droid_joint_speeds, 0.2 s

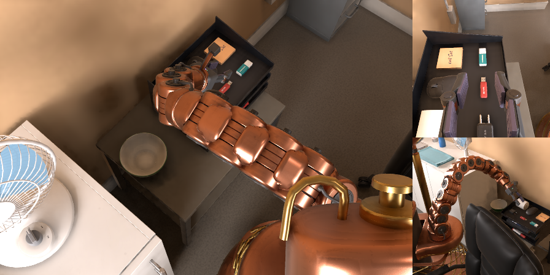R joints -31 14 -14 20 -37 21 -65, 618 227 727, 57 -57 -59, -71 -71 0, 40. Torso joints 319. Camera -60 354 1752, 41 -6 -91, -9 -100 3

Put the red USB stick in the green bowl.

[-0.04, 0.00, 0.05, 0.00, -0.07, 0.01, 0.00, 0.58, -0.092]
